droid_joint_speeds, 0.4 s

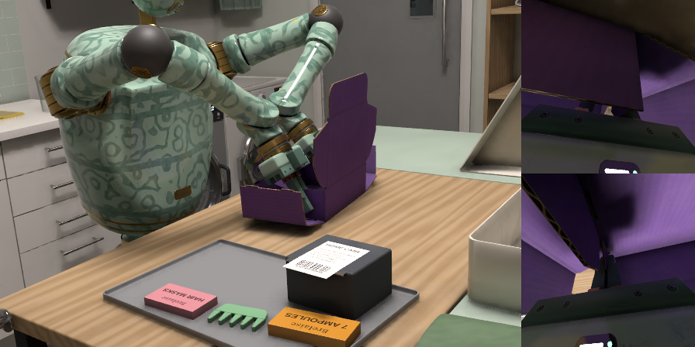R joints 121 13 -127 106 -133 64 -97, 550 -44 34, 52 5 -86, -9 100 0, 2. L joints 124 29 -137 131 -163 81 -78, 497 174 32, 64 9 -76, -13 99 0, 34. Torso joints 265. Base. Camera 1247 -1114 459, -58 77 -26, 80 59 -6

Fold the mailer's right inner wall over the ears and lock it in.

[0.00, 0.00, 0.00, -0.01, 0.00, 0.00, 0.00, 1.00, -0.02, 0.01, 0.00, -0.08, 0.02, -0.07, -0.03, 0.69, 0.000, 0.000, 0.000, 0.000]
